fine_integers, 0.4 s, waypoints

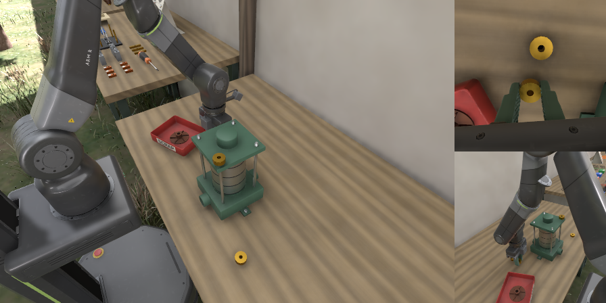R 483 3 34, 0 0 -100, 16 -99 0, 25. Camera 206 -574 604, 34 63 -70, 86 -51 -4
48274,350,3441,-31312,-2549,42,2502

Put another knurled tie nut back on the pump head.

48196,296,12557,-28412,-13410,30,38
